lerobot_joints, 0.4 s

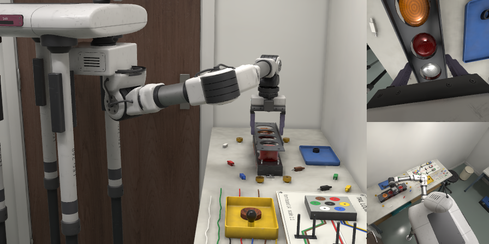R joints 24 103 -84 107 -76 92 -19, 645 241 953, 0 -1 -100, 97 23 0, 83. Torso joints 594. Base. Camera 906 -1405 1389, -31 92 -24, 95 32 0
{"j1.pos": 24.2, "j2.pos": 103.2, "j3.pos": -84.4, "j4.pos": 107.5, "j5.pos": -75.9, "j6.pos": 91.6, "j7.pos": -19.2, "grip.pos": 76, "t1.pos": 594.3, "forward.pos": 0.0, "left.pos": 0.0, "turn_left.pos": 0.0}

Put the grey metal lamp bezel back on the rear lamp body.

{"j1.pos": 24.0, "j2.pos": 102.9, "j3.pos": -84.9, "j4.pos": 107.4, "j5.pos": -76.3, "j6.pos": 91.4, "j7.pos": -19.2, "grip.pos": 67, "t1.pos": 594.3, "forward.pos": 0.0, "left.pos": 0.0, "turn_left.pos": 0.0}
